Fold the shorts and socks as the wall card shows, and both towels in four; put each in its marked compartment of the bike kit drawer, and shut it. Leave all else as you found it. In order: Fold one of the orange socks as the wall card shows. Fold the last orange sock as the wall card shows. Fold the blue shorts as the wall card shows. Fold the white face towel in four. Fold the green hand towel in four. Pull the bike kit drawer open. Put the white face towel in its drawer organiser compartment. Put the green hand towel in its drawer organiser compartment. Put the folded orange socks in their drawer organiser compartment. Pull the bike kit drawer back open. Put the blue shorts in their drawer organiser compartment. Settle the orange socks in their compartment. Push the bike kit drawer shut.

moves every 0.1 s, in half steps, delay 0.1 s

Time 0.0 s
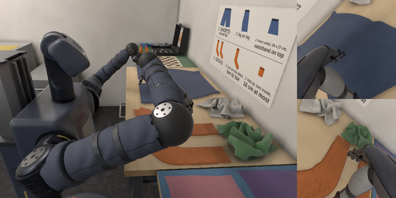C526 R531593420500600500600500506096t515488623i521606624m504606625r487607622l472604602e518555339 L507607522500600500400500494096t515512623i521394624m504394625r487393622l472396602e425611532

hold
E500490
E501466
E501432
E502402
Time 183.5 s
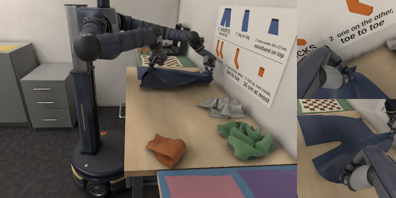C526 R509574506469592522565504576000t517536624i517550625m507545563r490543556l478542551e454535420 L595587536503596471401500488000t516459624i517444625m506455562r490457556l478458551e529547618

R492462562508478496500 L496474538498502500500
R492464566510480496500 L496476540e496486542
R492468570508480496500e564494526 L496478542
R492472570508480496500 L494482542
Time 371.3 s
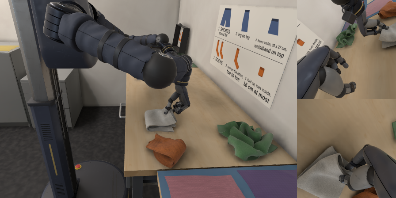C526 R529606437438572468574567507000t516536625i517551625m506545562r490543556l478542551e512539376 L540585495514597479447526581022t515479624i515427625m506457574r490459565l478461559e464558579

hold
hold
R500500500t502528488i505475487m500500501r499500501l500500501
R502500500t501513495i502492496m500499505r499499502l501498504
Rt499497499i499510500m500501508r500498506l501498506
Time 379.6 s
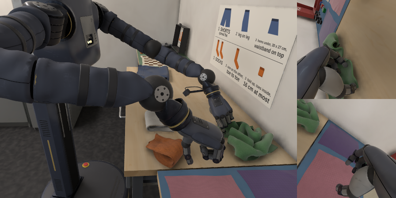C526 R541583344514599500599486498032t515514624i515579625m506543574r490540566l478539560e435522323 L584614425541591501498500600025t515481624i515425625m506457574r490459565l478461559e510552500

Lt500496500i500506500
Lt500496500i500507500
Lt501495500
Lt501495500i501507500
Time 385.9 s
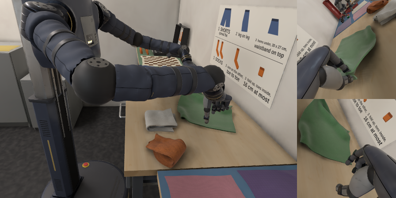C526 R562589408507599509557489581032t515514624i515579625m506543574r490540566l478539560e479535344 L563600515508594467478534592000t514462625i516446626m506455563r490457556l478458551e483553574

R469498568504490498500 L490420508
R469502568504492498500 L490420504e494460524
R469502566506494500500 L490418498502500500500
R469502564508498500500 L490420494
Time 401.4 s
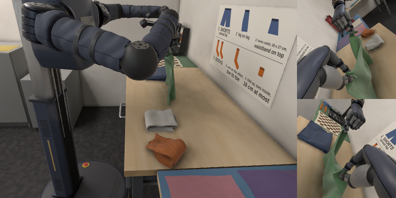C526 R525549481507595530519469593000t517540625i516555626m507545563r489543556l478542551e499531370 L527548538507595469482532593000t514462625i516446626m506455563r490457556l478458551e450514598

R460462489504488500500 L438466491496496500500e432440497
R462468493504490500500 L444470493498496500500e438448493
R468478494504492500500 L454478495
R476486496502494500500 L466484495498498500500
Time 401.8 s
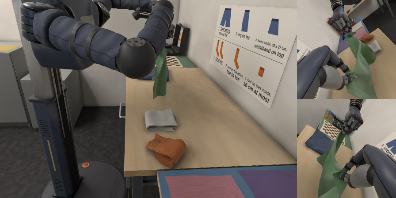C526 R517541479505594533512466593000t517540625i516555626m507545563r489543556l478542551e497528366 L514542536508594467479533592000t513462625i516446626m506455563r490457556l478458551e436500598

R488492498 L482490496e480496496
hold
hold
hold
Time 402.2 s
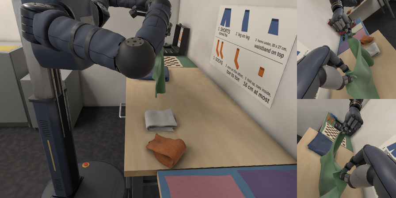C526 R514540478504594534511466593000t517540625i516555626m507545563r489543556l478542551e497528365 L511540535508594467478534591000t513462625i516446626m506455563r490457556l478458551e430497597

hold
hold
hold
hold
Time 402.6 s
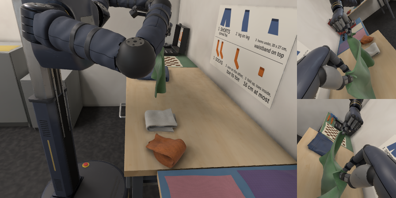C526 R515540478504594534511466593000t517540625i516555626m507545563r489543556l478542551e497528365 L511540535508594467478534591000t513462625i516446626m506455563r490457556l478458551e430497597

hold
hold
hold
hold
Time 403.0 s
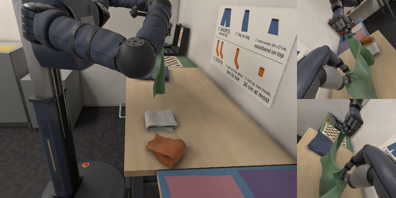C526 R515540478504594534511466593000t517540625i516555626m507545563r489543556l478542551e497528365 L511540535508594467478534591000t513462625i516446626m506455563r490457556l478458551e430497597

hold
hold
hold
hold
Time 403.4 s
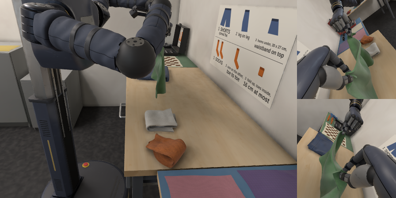C526 R515540478504594534511466593000t517540625i516555626m507545563r489543556l478542551e497528365 L511540535508594467478534591000t513462625i516446626m506455563r490457556l478458551e430497597

hold
hold
hold
hold
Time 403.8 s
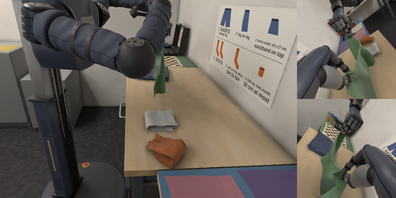C526 R515540478504594534511466593000t517540625i516555626m507545563r489543556l478542551e497528365 L511540535508594467478534591000t513462625i516446626m506455563r490457556l478458551e430497597

hold
hold
hold
hold
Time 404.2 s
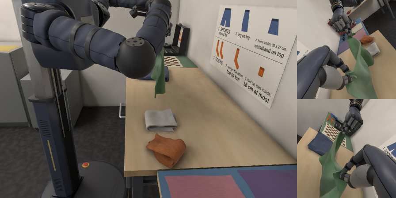C526 R515540478504594534511466593000t517540625i516555626m507545563r489543556l478542551e497528365 L511540535508594467478534591000t513462625i516446626m506455563r490457556l478458551e430497597

hold
hold
hold
hold
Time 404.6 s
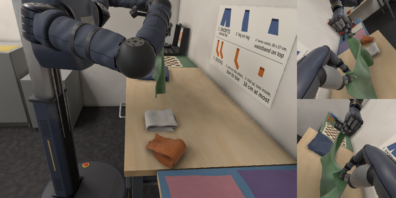C526 R515540478504594534511466593000t517540625i516555626m507545563r489543556l478542551e497528365 L511540535508594467478534591000t513462625i516446626m506455563r490457556l478458551e430497597

hold
hold
hold
hold
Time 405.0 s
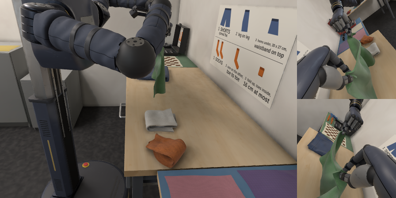C526 R515540478504594534511466593000t517540625i516555626m507545563r489543556l478542551e497528365 L511540535508594467478534591000t513462625i516446626m506455563r490457556l478458551e430497597

hold
hold
hold
hold
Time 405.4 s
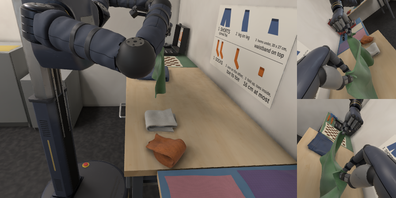C526 R515540478504594534511466593000t517540625i516555626m507545563r489543556l478542551e497528365 L511540535508594467478534591000t513462625i516446626m506455563r490457556l478458551e430497597

hold
hold
hold
hold
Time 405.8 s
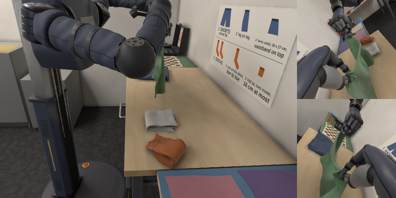C526 R515540478504594534511466593000t517540625i516555626m507545563r489543556l478542551e497528365 L511540535508594467478534591000t513462625i516446626m506455563r490457556l478458551e430497597

hold
hold
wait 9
R508506498 L508506502500498500500
R518514496 L518514504500496500500
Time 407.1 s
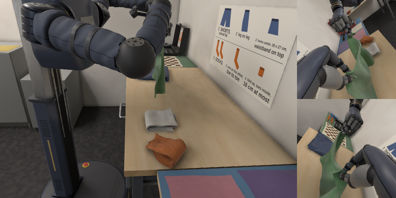C526 R515540478504594534511466593000t517540625i516555626m507545563r489543556l478542551e497528365 L511540535508594467478534591000t513462625i516446626m506455563r490457556l478458551e430497597

R530522496 L528524508500494500500
R540528495 L538528507500492500500
R544528497 L542528507500492500500
R544526499 L544526505500494500500
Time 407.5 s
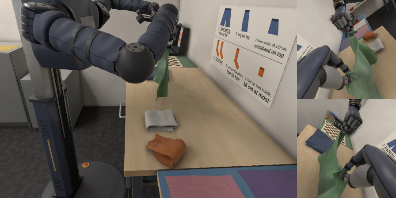C526 R522545477504594534511466593000t517540625i516555626m507545563r489543556l478542551e497531366 L518545537510594467474534590000t513462625i516446626m506455563r490457556l478458551e435500598

R544522501 L544522503
R546520501 L546520503
R548520501 L546520503
R548520503 L548520503
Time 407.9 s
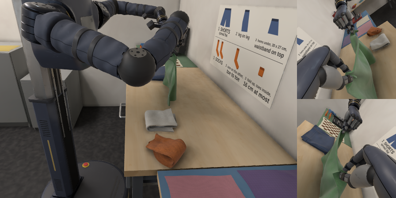C526 R533551478504594534511466593000t517540625i516555626m507545563r489543556l478542551e498535370 L530551538510594467472534590000t513462625i516446626m506455563r490457556l478458551e446510599

R546522503 L548520503
R546522501e506506520 L546522503
R546522501e506504520 L544522503
R544524503e508508526 L544524501
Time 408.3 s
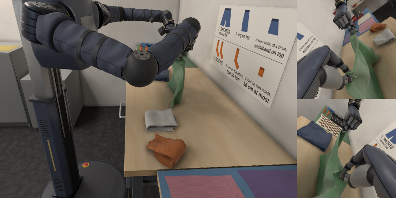C526 R544556478504594534511466593000t517540625i516555626m507545563r489543556l478542551e499537375 L540556539510594467472534590000t513462625i516446626m506455563r490457556l478458551e456520597

R544526503e506512526 L544524501
R544526503e506510528 L546524503
R544528501e506508528 L544528503
R542530501 L542530501
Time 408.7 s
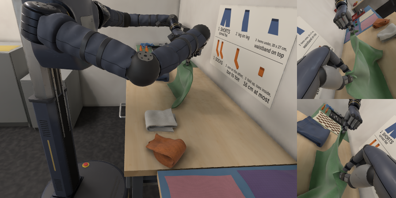C526 R553562479504594534511466593000t517540625i516555626m507545563r489543556l478542551e501539381 L550562539510594467472534590000t513462625i516446626m506455563r490457556l478458551e465528594

R538530501 L538530501
R536532501 L536532501
R534536503 L534536503
R532538504 L532538502
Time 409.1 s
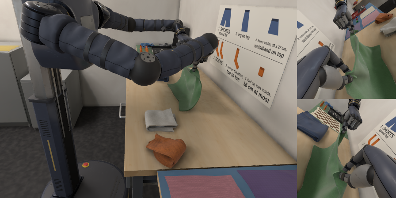C526 R562569479504594534511466593000t517540625i516555626m507545563r489543556l478542551e502542388 L558569540510594467472534590000t513462625i516446626m506455563r490457556l478458551e472535589

R528538502 L528538502
R524534500 L524534502
R516526500 L516528502
R510518500 L510520500
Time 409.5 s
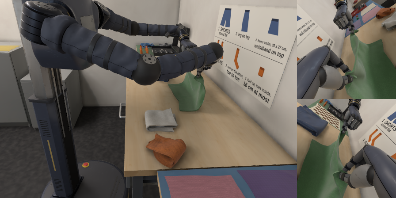C526 R567576480504594534511466593000t517540625i516555626m507545563r489543556l478542551e502543393 L563576540510594467472534590000t513462625i516446626m506455563r490457556l478458551e476538586

R504510502 L504510500
hold
hold
Li507533482
hold
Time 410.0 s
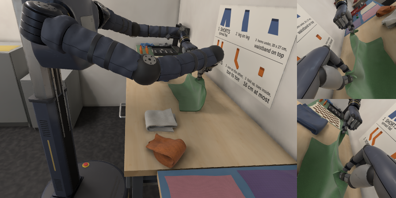C526 R568578480504594534511466593000t517540625i516555626m507545563r489543556l478542551e502544395 L564578540510594467472534590000t513462625i516446626m506455563r490457556l478458551e478540585

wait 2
R512504500 L510504500
R524510500 L518510498
R532516500 L524516498
R536520499e509478546 L526520498
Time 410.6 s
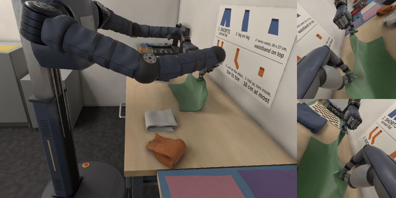C526 R570579480504594534511466593000t517540625i516555626m507545563r489543556l478542551e503543398 L566579540510594467472534590000t513462625i516446626m506455563r490457556l478458551e480541583

R528522500e509478542 L518522498
R516520498e504488528 L508522496
R500522494e502502504 L496522496
R488522494e498510480 L486522494
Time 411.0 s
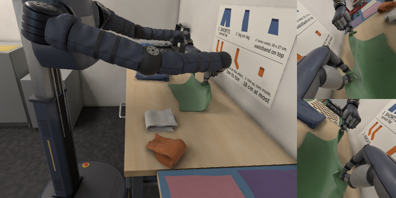C526 R576584480504594534511466593000t517540625i516555626m507545563r489543556l478542551e504540406 L570584539510594467472534590000t513462625i516446626m506455563r490457556l478458551e484543580

R476524492e493520460 L474522494
R468524492e489524452 L466522494
R464524493 L464522495
R466522494 L466522496
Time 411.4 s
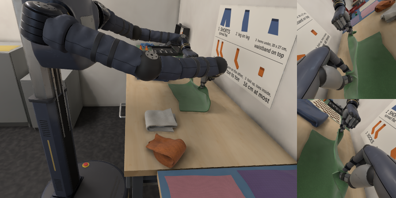C526 R572589478504594534511466593000t517540625i516555626m507545563r489543556l478542551e503544399 L565589538510594467472534590000t513462625i516446626m506455563r490457556l478458551e479544582

R468520496 L468520498
R470520496502498500500 L468520498
R470522496 L468520498
R470520496 L468520496
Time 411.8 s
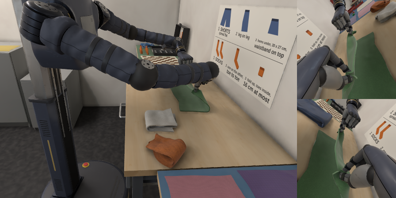C526 R565594477504594534510466593000t517540625i516555626m507545563r489543556l478542551e500548392 L558594538510594468472534590000t513462625i516446626m506455563r490457556l478458551e473544586

R468520498498498502500 L470520496502502500500e480492512
R470520498494496502500 L470522496504504502500e482486512
R470520498492496500500 L470522496506504502500e486490510
R470522498492494500500 L470522496508506502500
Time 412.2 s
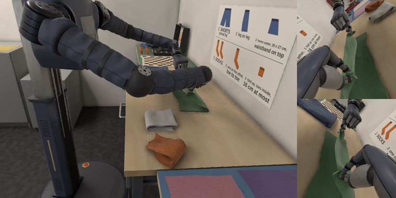C526 R558598477503595532509467594000t517540625i516555626m507545563r489543556l478542551e498551388 L551598537510595469473533591000t513462625i516446626m506455563r490457556l478458551e468543588

R472520498492494500500 L472520498510506504500
R476516500492494500500 L476516496508506504500
R482512500492496502500 L482514498506504502500
R488510500494496502500 L486510498504504502500
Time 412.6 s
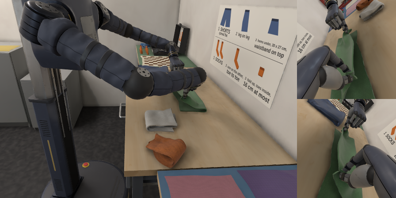C526 R552603477502596527505473596000t517540625i516555626m507545563r489543556l478542551e497552386 L545603537507596475476526593000t513462625i516446626m506455563r490457556l478458551e466542590

R492506500
hold
hold
hold
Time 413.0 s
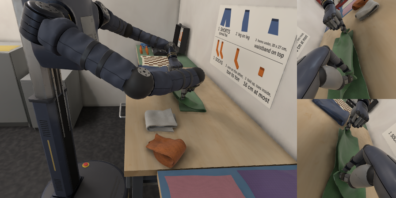C526 R550604477501597524504476597000t517540625i516555626m507545563r489543556l478542551e497552386 L543604537505597476478524594000t513462625i516446626m506455563r490457556l478458551e466541590

hold
R502498496 L498500504t505469485i507533483
R502498492t500520491i504479490m500500502r500500502l500499501 L498500506t504479491i504522490m500501502r500500502l500501501
R500498490t498496498i500504499m500497504r500499504l501498503e500494490 L500498508t502502498i500495500m500501506r500502506l501502503
R500500492t498477500i499521499m500499509r501498508l501498507e498494490 L500498508t502521500i499478500m500501510r500502505l500501505
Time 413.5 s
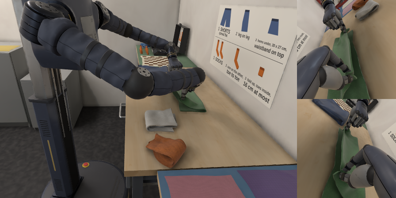C526 R550604476501597524504476597000t517540625i516555626m507545563r489542556l478542551e497552385 L543604537505597476477524594000t514462625i516446626m506455563r490457556l478458551e465541590

R502498490t498473500i499521499m500500505r500499505l501499504e500496494 L498498508t501525500i498477500m500501509r500502507l501502507
R500498492t499476500i499521499m500500504l500500503 L498498508t500522500i499478498m500500506
R500498492t500490500i500509500m500500504r500500502l500500502 L500498508t500509500i500490499m500500502r500500504
R500500492t500498500i500503500l500499502 L500498508i500497499
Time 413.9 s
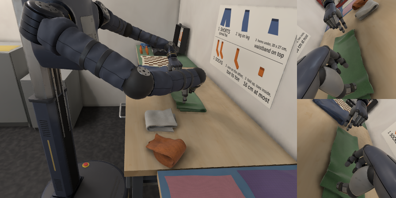C526 R550604474501597524504476597030t515516624i515577625m507543570r490541563l479539557e497551384 L543604539505597476477524594029t515484625i515424626m506457574r490460564l479461558e465541590

R500498492t500501500r500500502l500500502 L498498508t500499500r500500501
R500498492i500499500r500500502l501500501 L498500506
Rt500501500 L500500504
hold
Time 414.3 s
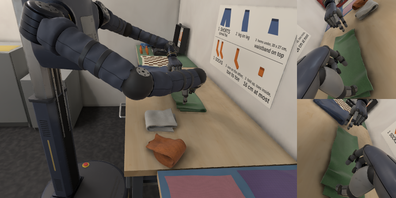C526 R551604472501597524504476597033t515514624i515580625m507543574r490541565l478539559e497551382 L543604541505597476477524594033t515486624i515420625m506456574r490460566l479461559e465540591

R500500500
hold
hold
R504492486500506502500t500491500i500509500 L506490486502492500500
R508482470502512506500t500483500i500516500 L516480470504482500500
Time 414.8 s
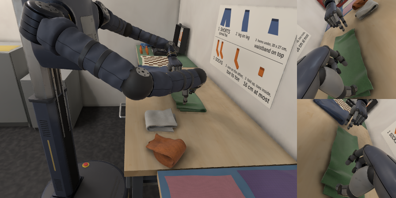C526 R551603472500597524504476597032t515514624i515580625m507543574r490541566l479539559e497551382 L543603541505597476477524594032t515486624i515420625m506456574r490460566l479461559e465540591

R509472452502518512500t500485500 L525470452506474502500
R511470442502522516500i500508500 L533468440508466504500
R513474442502524516500 L535474433508464504500
R513480450504526518500e489484460 L537484433506464504500
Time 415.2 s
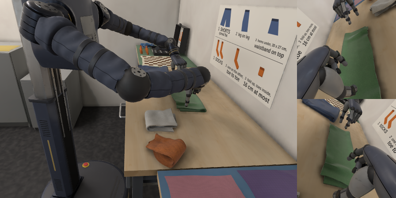C526 R553598461495596526521476595057t515498624i515596625m507543574r490541566l479539559e495548374 L549598530508598483457519588032t515486624i515420625m506456574r490460566l479461559e466538591

R513484454506526522500e489486466 L537494431506464508500
R511488456506526524500 L537498431504464512500
R511492458506528524500 L539502431504464514500
R509494460508528524500 L539504433504464514500
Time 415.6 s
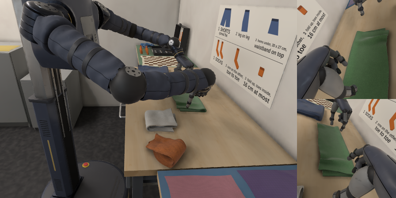C526 R555594451486594532543477587057t515498624i515596625m507543574r490541566l479539559e492546367 L557596515504599489434511574032t515486624i515420625m506456574r490460566l479461559e475541586

R509494464508528524500 L537504435504464512500
R510494470508528524500 L535506435506464512500
R508494474508528524500 L533508438506464512500
R506496478508528522500 L533510440504466512500e553516439
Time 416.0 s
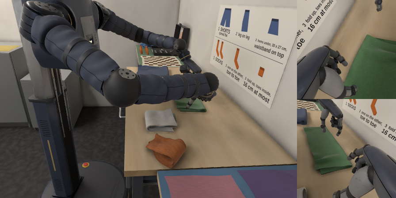C526 R557593444477588542565481574057t515498624i515596625m507543574r490541566l479539559e489546362 L565598501496600493416501554032t515486624i515420625m506456574r490460566l479461559e487547575

R504496482510528522500 L531514440500470510500
R504498486514528522500 L529518440498474508500
R504498488514526520500 L527526444498476508500
R502498490514526520500e488498482 L525532450498476508500
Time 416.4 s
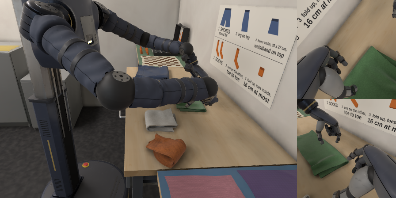C526 R558592441473579555581488557057t515498624i515596625m507543574r490541566l479539559e486546358 L571601488490599491406494535032t515486624i515420625m506456574r490460566l479461559e497551561

R502498492512524518500 L517538464498480506500
R500500496510518514500 L508542478498484504500
R500500500506510508500 L502540488
L500536496
